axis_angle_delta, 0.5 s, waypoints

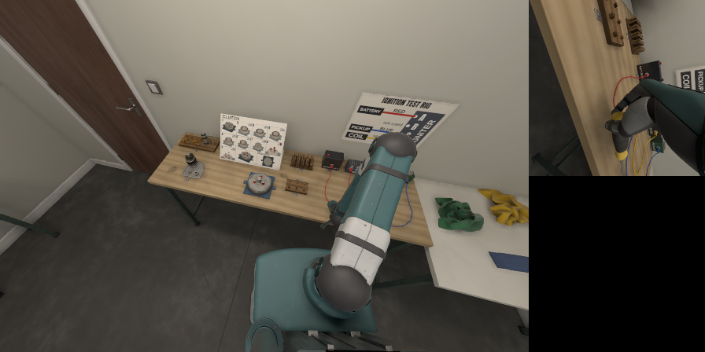R 410 -202 42, -1 -46 -89, 99 9 -6, 3, tips 15 33 124, 16 60 125, 6 44 73. Base. Head 1 54. Camera 13 174 925, 59 1 -81, 2 -100 0

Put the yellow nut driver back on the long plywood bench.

position: 0.3 0.5 -2.1; rotation: -0.20 -0.06 0.98 1.2; gripper: 0.2; thumb: 0.0 0.0 0.0; index: 0.0 -0.1 0.0; middle: 0.0 0.0 0.0
base: 0.0 0.0 0.0
head: -0.1 -0.1
